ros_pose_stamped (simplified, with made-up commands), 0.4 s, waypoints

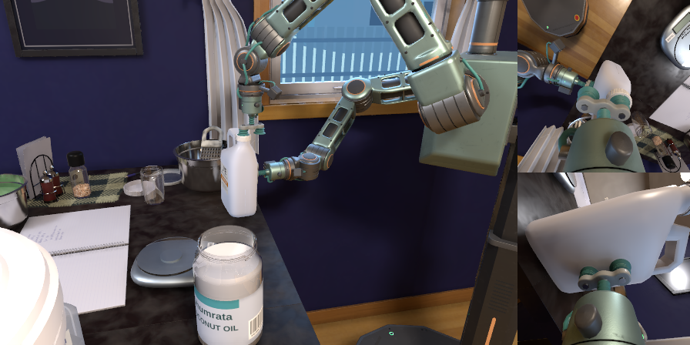R 564 280 94, 62 78 -1, -1 2 100, 0. L 520 328 234, 0 0 -100, 48 88 0, 0. Camera -32 1122 510, 52 -77 -37, -83 -56 0
right_pose: {position: {x: 0.5636, y: 0.2804, z: 0.0942}, orientation: {x: 0.227, y: 0.672, z: 0.663, w: 0.237}}
right_gripper: {position: 0.0000}
left_pose: {position: {x: 0.5198, y: 0.3281, z: 0.2340}, orientation: {x: -0.246, y: -0.969, z: 0.002, w: 0.001}}
left_gripper: {position: 0.0000}

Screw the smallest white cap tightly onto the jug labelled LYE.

right_pose: {position: {x: 0.5674, y: 0.2821, z: 0.0967}, orientation: {x: 0.228, y: 0.671, z: 0.665, w: 0.236}}
left_pose: {position: {x: 0.5203, y: 0.3224, z: 0.2354}, orientation: {x: -0.247, y: -0.969, z: 0.013, w: 0.003}}
